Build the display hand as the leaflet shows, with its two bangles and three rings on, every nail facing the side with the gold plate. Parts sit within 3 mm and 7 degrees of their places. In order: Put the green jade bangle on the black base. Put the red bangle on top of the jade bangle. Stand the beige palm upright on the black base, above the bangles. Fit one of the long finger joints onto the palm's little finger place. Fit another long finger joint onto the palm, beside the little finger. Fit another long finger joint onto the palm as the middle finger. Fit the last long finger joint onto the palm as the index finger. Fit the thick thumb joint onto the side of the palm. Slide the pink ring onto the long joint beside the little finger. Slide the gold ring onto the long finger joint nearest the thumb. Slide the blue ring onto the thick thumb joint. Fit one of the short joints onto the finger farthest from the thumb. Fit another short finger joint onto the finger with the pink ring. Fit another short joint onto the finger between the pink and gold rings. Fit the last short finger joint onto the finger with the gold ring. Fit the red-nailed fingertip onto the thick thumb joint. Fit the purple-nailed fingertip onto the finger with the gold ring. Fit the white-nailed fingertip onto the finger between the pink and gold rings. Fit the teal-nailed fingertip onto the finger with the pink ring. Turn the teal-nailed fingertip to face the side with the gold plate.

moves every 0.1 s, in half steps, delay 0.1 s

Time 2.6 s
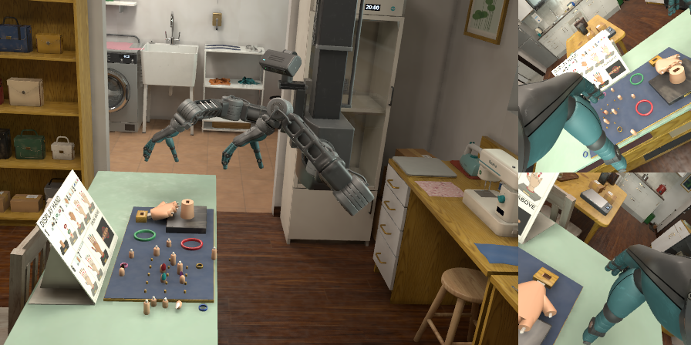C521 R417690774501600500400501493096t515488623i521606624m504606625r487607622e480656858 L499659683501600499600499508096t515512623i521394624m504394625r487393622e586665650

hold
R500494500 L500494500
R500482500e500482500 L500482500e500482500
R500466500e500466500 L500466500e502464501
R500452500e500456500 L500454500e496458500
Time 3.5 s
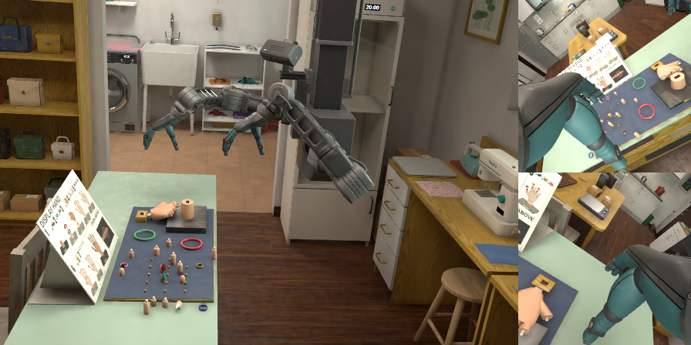C521 R417676774501600500400501493096t515488623i521606624m504606625r487607622e480643858 L500645683501600499600499508096t515512623i521394624m504394625r487393622e585653650

R500464500e500464500 L500464500e500462500
R500466500e500466500 L498464499e501462498
R500470500e499468502 L500470500e504464500
R500480500e499474502 L500480500e511470502
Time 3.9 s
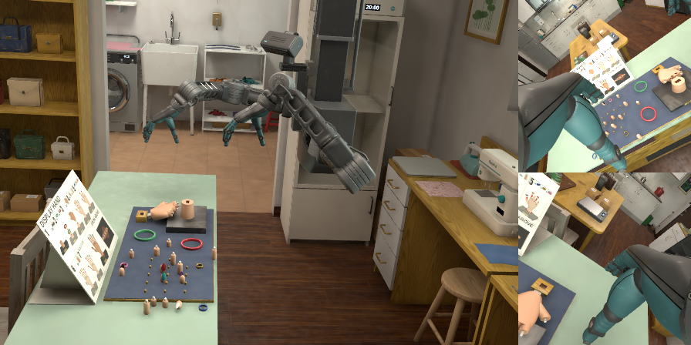C521 R417669774501600500400501493096t515488623i521606624m504606625r487607622e480636858 L499638683501600499600499508096t515512623i521394624m504394625r487393622e585645650

hold
hold
hold
hold
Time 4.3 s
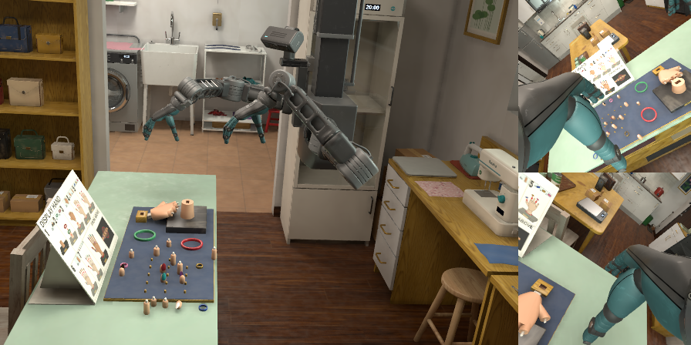C521 R417668774501600500400501493096t515488623i521606624m504606625r487607622e480634858 L499637683501600499600499508096t515512623i521394624m504394625r487393622e586643650

L500500500
B500503500
B500511500
B500522500
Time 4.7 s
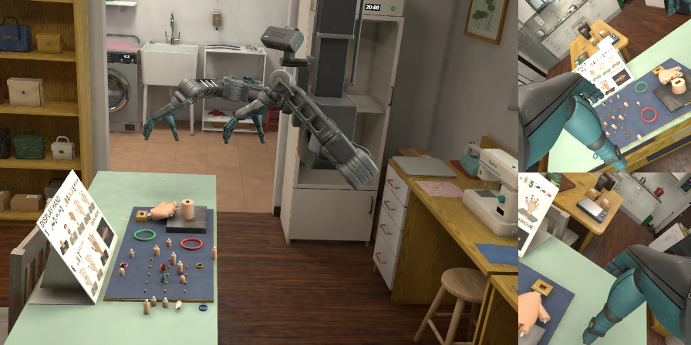C521 R417668773501600500400501493096t515488623i521606624m504606625r487607622e480634856 L500637682500600500600500508096t515512623i521394624m504394625r487393622e586643648

B500533500
B500544500
B500553499
B500559499
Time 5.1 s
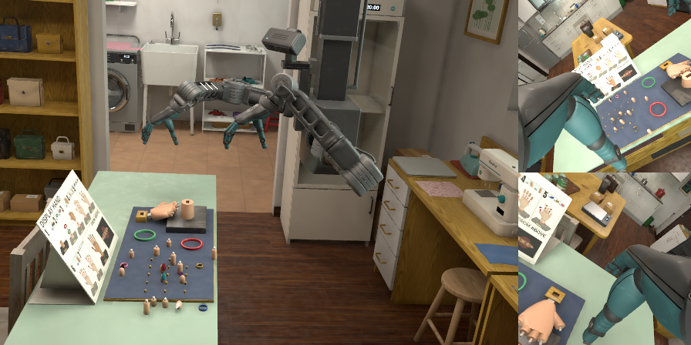C521 R419668755501600500400501493096t515488623i521606624m504606625r487607622e482634838 L501637664501600500600500508096t515512623i521394624m504394625r487393622e588643630

B500563499
B500565500
B500566500
B500564499
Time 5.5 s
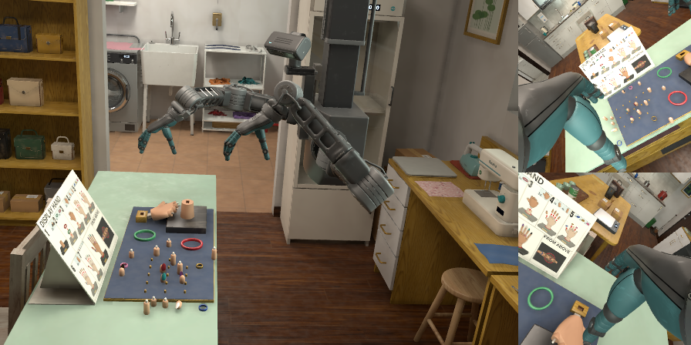C521 R421668727501600500400501493096t515488623i521606624m504606625r487607622e484634811 L503637636501600499600500508096t515512623i521394624m504394625r487393622e590643602

B500559499
B500553500
B500545500
B500535499
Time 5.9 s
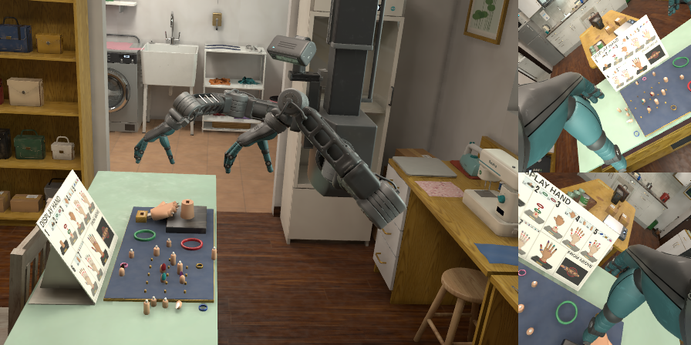C521 R423668703501600500400501493096t515488623i521606624m504606625r487607622e486634787 L505637612501600499600500508096t515512623i521394624m504394625r487393622e591643579

B500524499
B500513500
hold
hold
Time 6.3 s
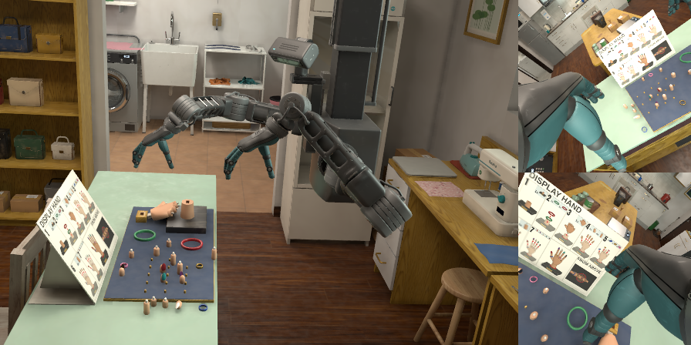C521 R423668697501600500400501493096t515488623i521606624m504606625r487607622e487634780 L505637605501600499600500507096t515512623i521394624m504394625r487393622e592643572

hold
hold
hold
hold
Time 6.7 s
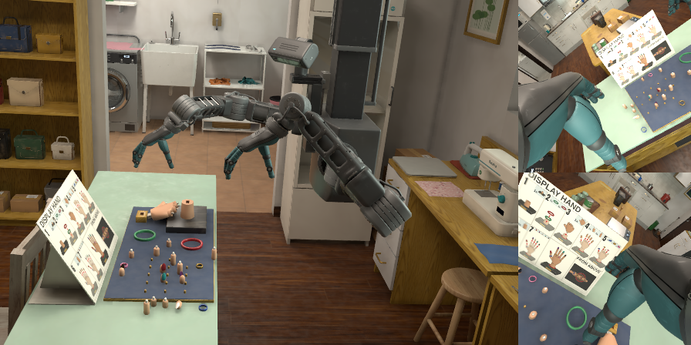C521 R423668697500600500400501493096t515488623i521606624m504606625r487607622e487634781 L505637606501600499600500507096t515512623i521394624m504394625r487393622e592643572

hold
L500482500
L500458500
L500430500
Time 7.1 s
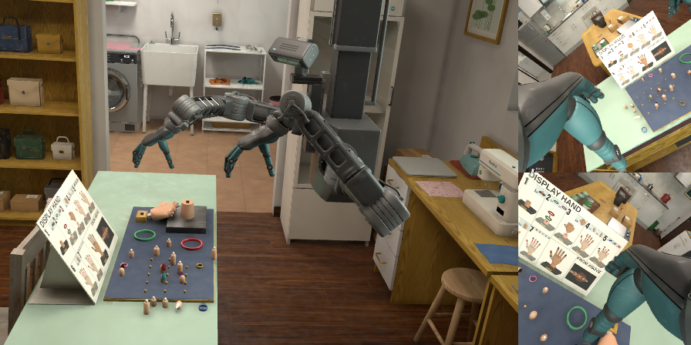C521 R423668697501600500400501493096t515488623i521606624m504606625r487607622e487634781 L505633606500600500600500508096t515512623i521394624m504394625r487393622e588642572

L500414500
L500418500
L502432501
L502440501e448472507
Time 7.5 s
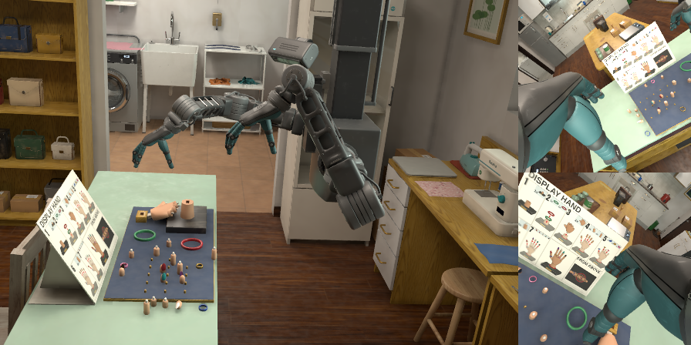C521 R423668697500600500400500493096t515488623i521606624m504606625r487607622e487634781 L505616606500600500600500508096t515512623i521394624m504394625r487393622e571638571

L500450500e471466508
L500458500e491466506
L500474500e500474504
hold
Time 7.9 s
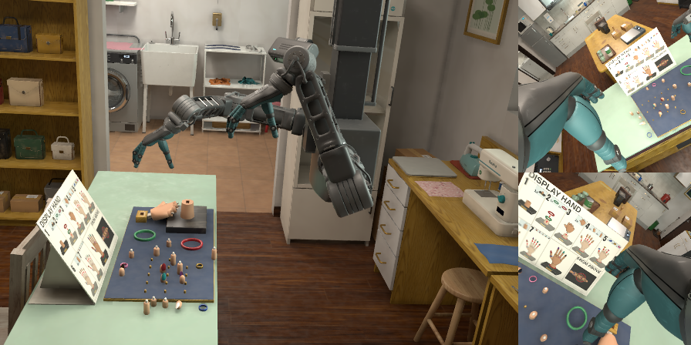C521 R423668697500600500400500493096t515488623i521606624m504606625r487607622e487634781 L505607606501600500600499508096t515512623i521394624m504394625r487393622e568631573

L500500500
hold
hold
R501500498498500499500
R503504492495500497500
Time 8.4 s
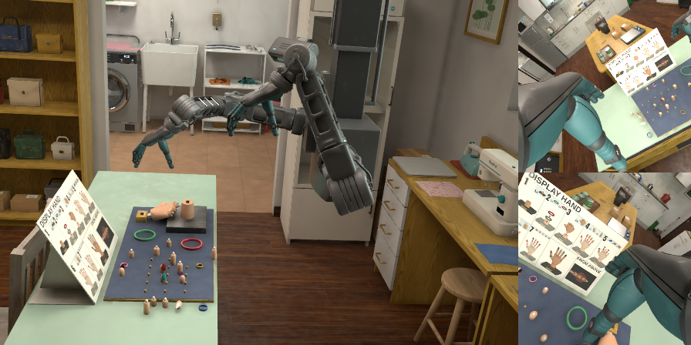C521 R423668697501600500400501493096t515488623i521606624m504606625r487607622e487634781 L505607606501600500600499507096t515512623i521394624m504394625r487393622e568631573

R508508484487500494500
R514512474480500490500e500506504
R518514464474502486500e499506502
R523514456464504482500e498510506
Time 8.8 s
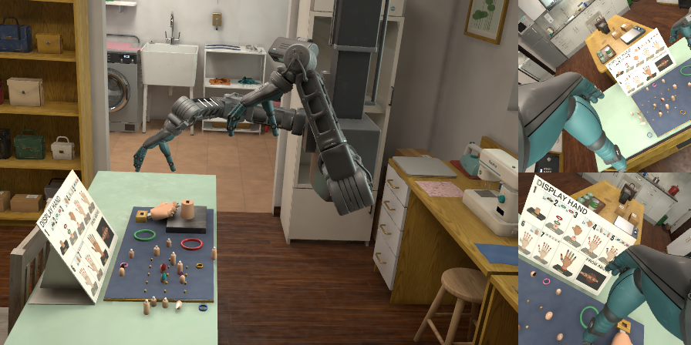C521 R427671690509598483401508493096t515488623i521606624m504606625r487607622e487636781 L505607606501600500600499507096t515512623i521394624m504394625r487393622e568631573

R530512445457506475500e499516509
R534508439450508471500e500520512
R538500432443512464500e500524512
R539490430437516458500e497526508
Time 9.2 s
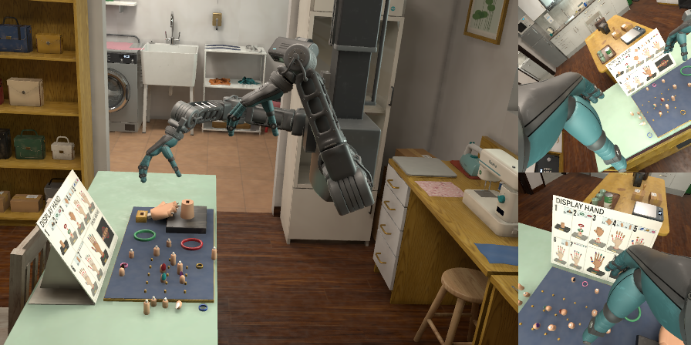C521 R434672676526583451404526494096t515488623i521606624m504606625r487607622e486640783 L505607606501600500600499507096t515512623i521394624m504394625r487393622e568631573

R538476429434520451500e498528506
R533466433431524444500e501530513
R523456441428528438500e499534509
R508444450425530431500e501532510
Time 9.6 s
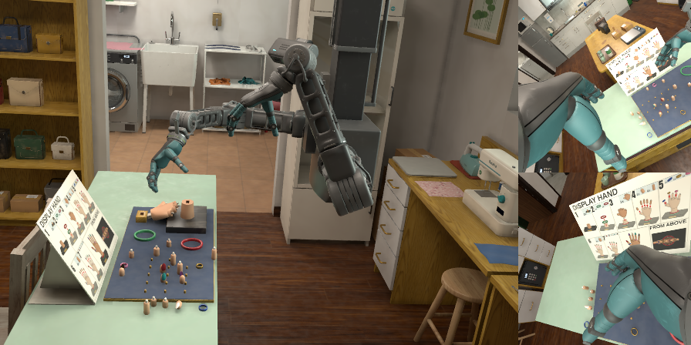C521 R442663661538535414420558488096t515488623i521606624m504606625r487607622e486646785 L505607606500600500600500507096t515512623i521394624m504394625r487393622e568631573

R494442461425534424500e502534508
R476440478425536420500e504540509
R461442494425538412500e505540510
R443448511423540404500e504540505
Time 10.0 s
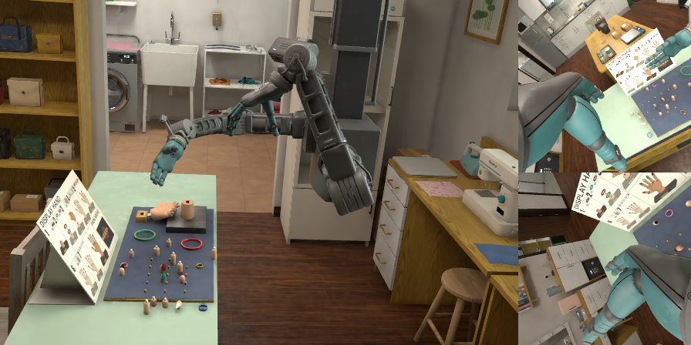C521 R437647655512466407458583464096t515488623i521606624m504606625r487607622e487654786 L505607606501600500600499507096t515512623i521394624m504394625r487393622e568631573

R428454528420540395500e505540503
R422464538419536389500e506536502
R424472542418530387500e503528492
R432482540420522388500e504524490
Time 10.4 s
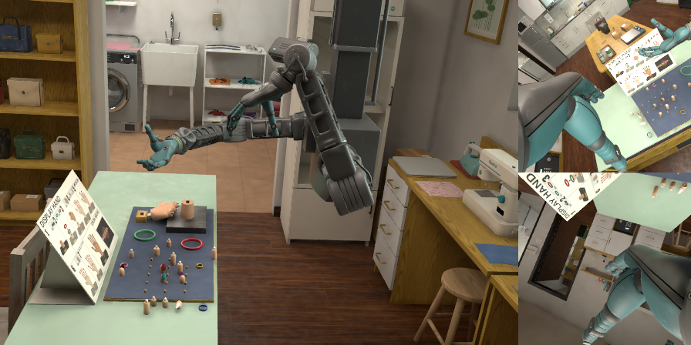C521 R418637663446437445507562422096t515488623i521606624m504606625r487607622e488661786 L505607606501600500600499507096t515512623i521394624m504394625r487393622e568631573

R441496536421518389500e503520488
R452512531422514391500e502520485
R460528526425514394500
R469542523429514396500
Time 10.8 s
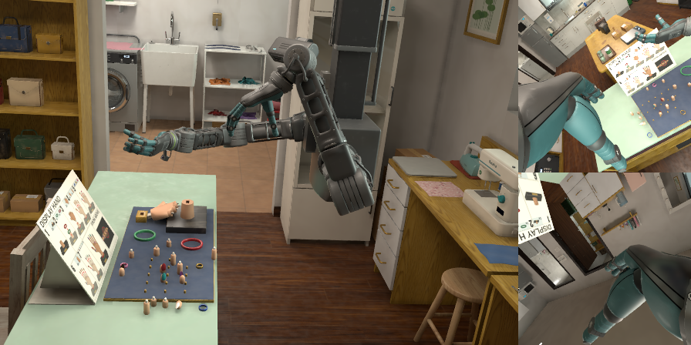C521 R404643672402490483519486403096t515488623i521606624m504606625r487607622e488665783 L505607606501600500600499507096t515512623i521394624m504394625r487393622e568631573

R481552519432514398500e503516488
R488570519435516400500e504518490
R489588529443524403500e506522494
R490616541454530405500e509532496
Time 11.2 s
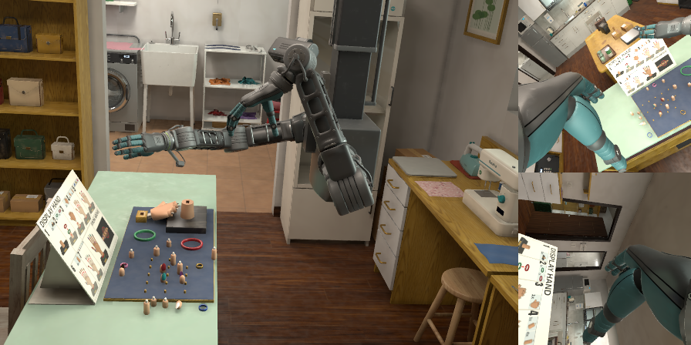C521 R402659677413547487483446418096t515488623i521606624m504606625r487607622e489669781 L505607606501600500600500507096t515512623i521394624m504394625r487393622e568631573

R495634556467536410500
R499644568479536421500
R507640571489534431500
R516630569495532440500
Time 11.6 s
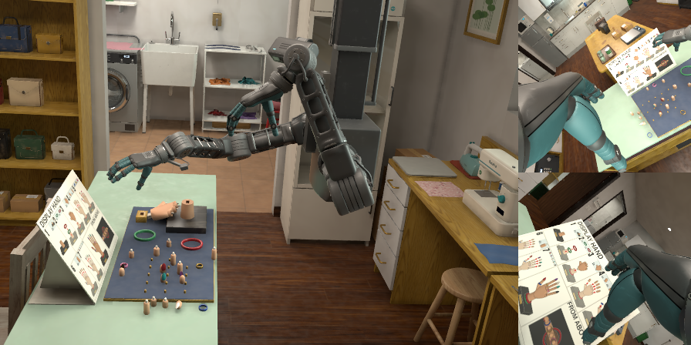C521 R403690691453588492433458439096t515488623i521606624m504606625r487607622e492678782 L505607606501600500600500507096t515512623i521394624m504394625r487393622e568631573

R523616562500528448500
R527600555501524453500
R528582546501518461500
R526564538501514468500
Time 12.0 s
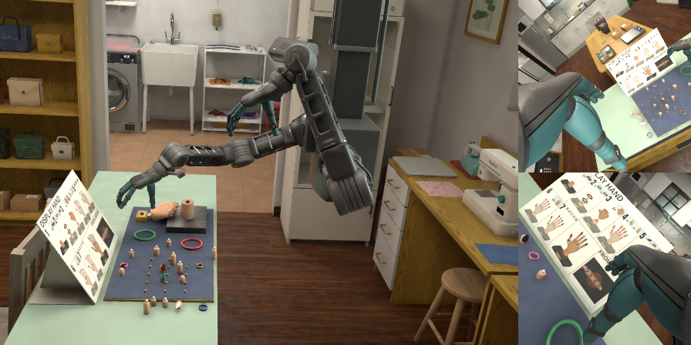C521 R410713703485599498413486453096t515488623i521606624m504606625r487607622e496684784 L505607606501600500600499507096t515512623i521394624m504394625r487393622e568631573

R521548527501512477500
R515532517501508484500e508514498
R509516508
hold
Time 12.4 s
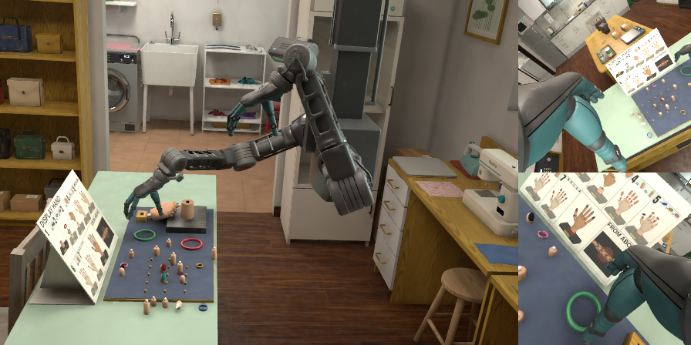C521 R414721707498600499409498458096t515488623i521606624m504606625r487607622e497687785 L505607606501600500600499507096t515512623i521394624m504394625r487393622e568631573

hold
R500500500501500498500t500502501i500498501m500498500r500498500
R500508500t500504501m500499500r500496500
R498542499t500513503i500493502m500496501r500496500
R500574500t500506501i500497501m500499500
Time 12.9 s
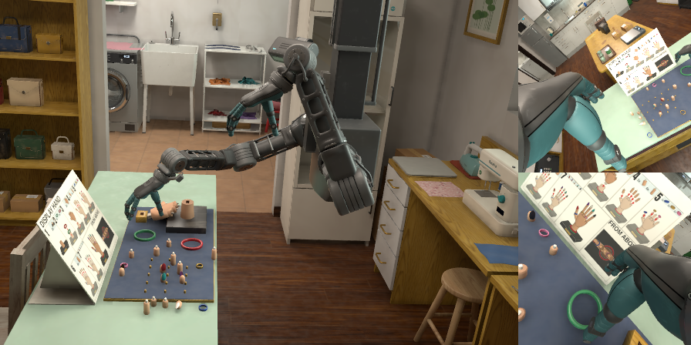C521 R414722707499600499409498458096t515491624i521604625m504605625r488603622e498688784 L505607606501600500600500507096t515512623i521394624m504394625r487393622e568631573

R503572499t500498500i500499500m500497500
R500550500
R497524501
R499508502i500501500
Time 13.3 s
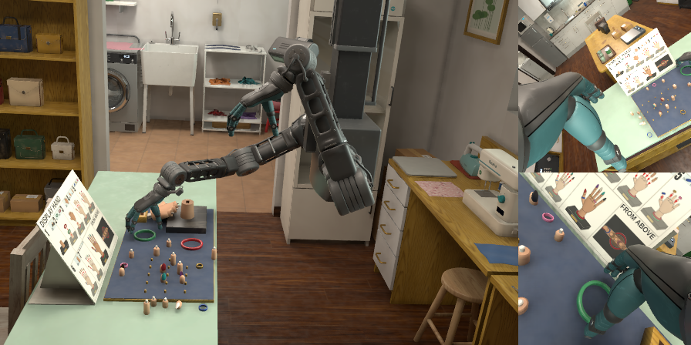C521 R414736707499600499409499458094t515492624i521601625m504602625r488602622e500692783 L505607606501600500600499507096t515512623i521394624m504394625r487393622e568631573

hold
hold
R501510503
R498518506
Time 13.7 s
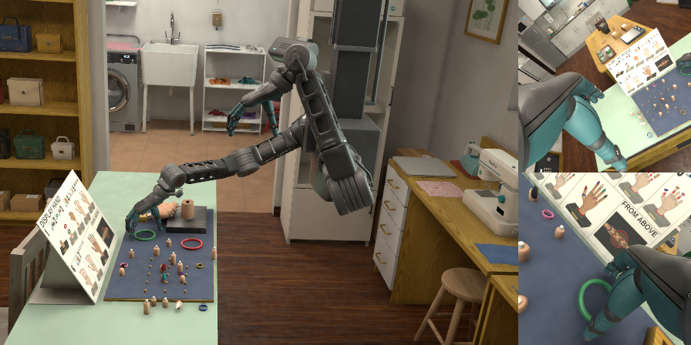C521 R414736707499600499409499458095t515492624i521602626m504602625r488602622e500692783 L505607606501600500600499507096t515512623i521394624m504394625r487393622e568631573

R500520504
R499514502
R500508500
hold
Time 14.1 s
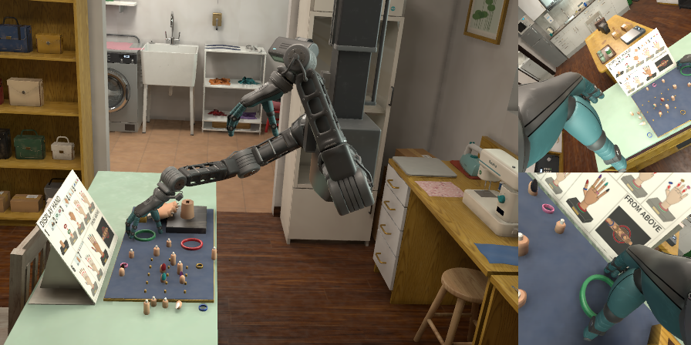C521 R414740708499600499409499458095t515492624i521602626m504602625r488602622e501693783 L505607606501600500600499507096t515512623i521394624m504394625r487393622e568631573

hold
hold
Rt500513500i500491500m500489500r500488500
hold
Rt500510500i500491499m500489500r500489500
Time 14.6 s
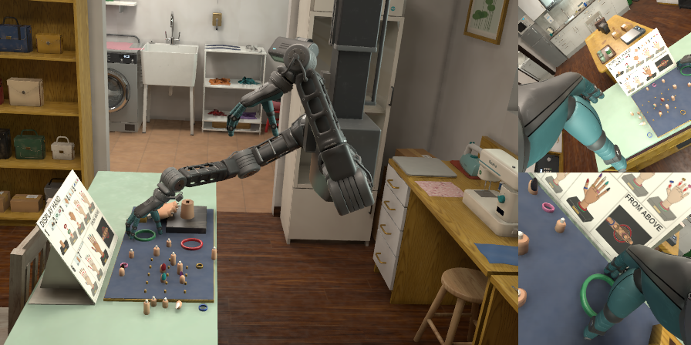C521 R414740708499600499409499458081t515499625i521595626m504595626r488595622e501693783 L505607606501600500600499507096t515512623i521394624m504394625r487393622e568631573

Ri500498500m500500499
Rt500502500i500501500m500500499r500497500
Rt500509500i500498500m500499500
Rt500515500i500493500m500495500
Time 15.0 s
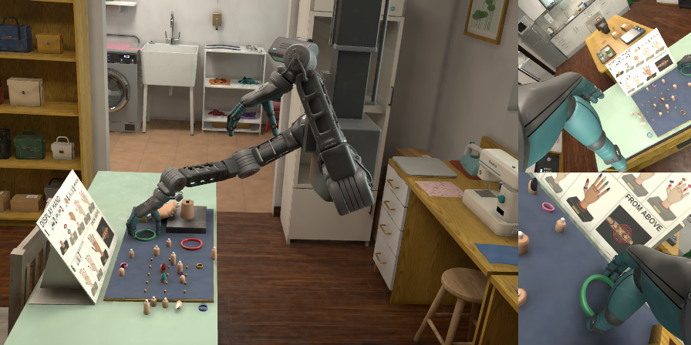C521 R414740708499600499409499458075t515503624i521593626m504593625r488588622e501693783 L505607606501600500600499507096t515512623i521394624m504394625r487393622e568631573

Rt500519499i500489500m500493500
R500494500
R500480500t501518499i499489501m500492500r500499500
R504460505500494500500
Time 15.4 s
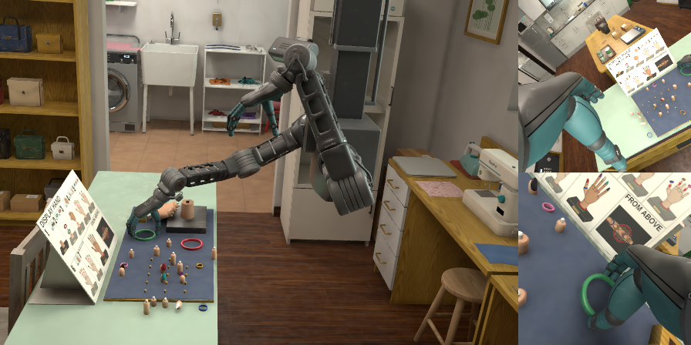C521 R414738708499600499409499458072t515506624i521592625m504593625r488587622e501693783 L505607606501600500600499507096t515512623i521394624m504394625r487393622e568631573

R513438513500482500500
R528426530500468500500
R548424552501456498500
R563434566501446498500e516480595
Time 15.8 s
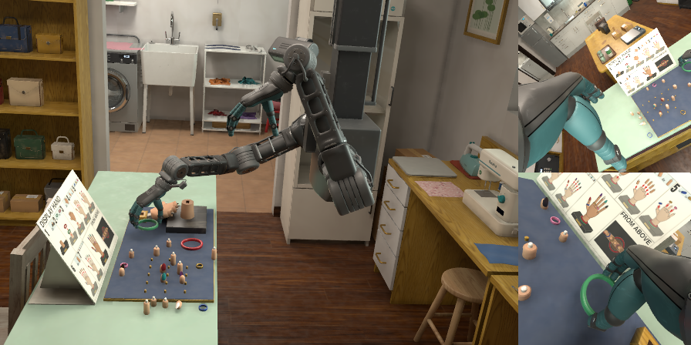C521 R420724714499600499420499440072t515506624i521592626m504592625r488587622e501690795 L505607606500600500600500507096t515512623i521394624m504394625r487393622e568631573

R569446570501442498500e523480595
R574460573501442498500
R578470575499442497500
R578482578499444497500
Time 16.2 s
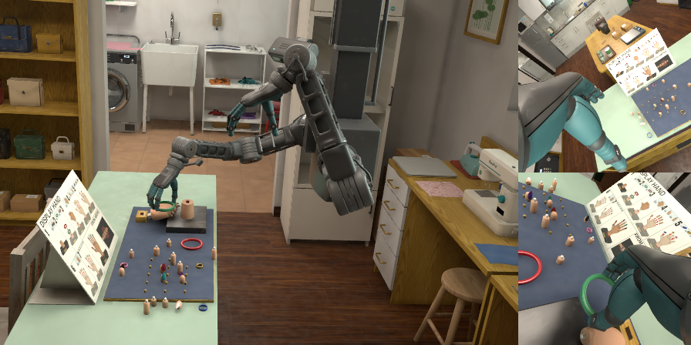C521 R435714730498600499452499412072t515506624i521592626m504592625r488587622e507686814 L505607606500600500600500507096t515512623i521394624m504394625r487393622e568631573

R576492579499450497500
R562506563499462497500
R539520539499476497500
R519522519499486497500
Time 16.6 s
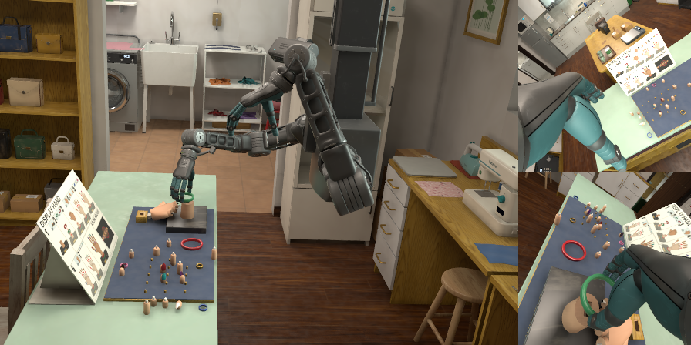C521 R447714742499600499477498403072t515506624i521592626m504592625r488587622e516685826 L505607606501600500600500507096t515512623i521394624m504394625r487393622e568631573

R507512507
hold
hold
hold
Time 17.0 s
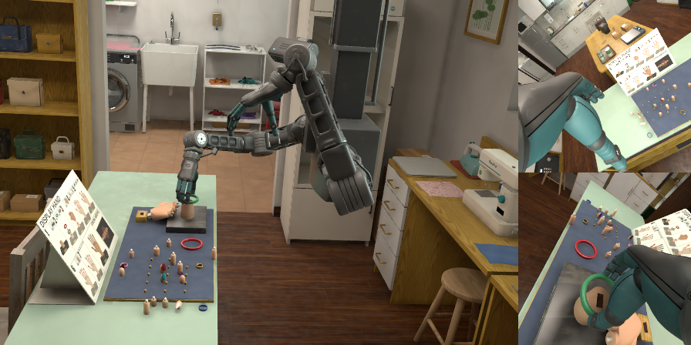C521 R449716744500600498481498402072t515506624i521592626m504592625r488587622e516686826 L505607606501600500600499507096t515512623i521394624m504394625r487393622e568631573

R501504503499500502500
R500510507
R501514506499500502500
R502518501
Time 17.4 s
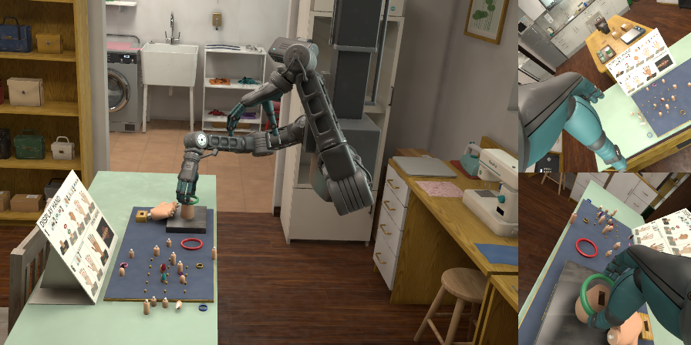C521 R449718745499600498481498402072t515506624i521592626m504592625r488587622e518686827 L505607606501600500600499507096t515512623i521394624m504394625r487393622e568631573

R503522499t499517499i500489500m501492500
R504526500
R502524501
R502520501
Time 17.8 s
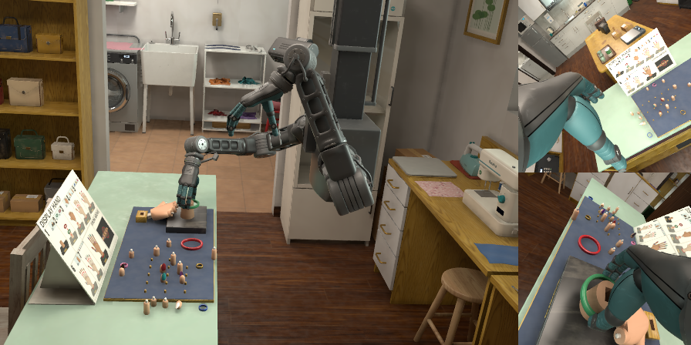C521 R450723745499600498481498402072t514505624i521591625m504592625r488587622e519688827 L505607606501600500600499507096t515512623i521394624m504394625r487393622e568631573

R501512498
Rt501518499i499490500
R500500500
hold
